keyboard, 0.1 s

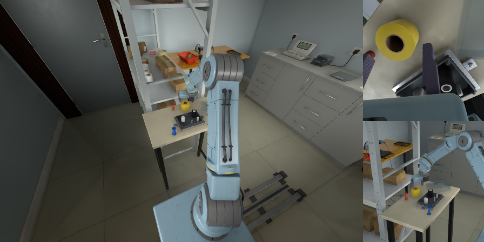R 68 531 714, 4 94 34, 99 0 -11, 72. Camera 610, 0 71 70, 100 0 0

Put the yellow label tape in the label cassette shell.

> a1 f1 w4
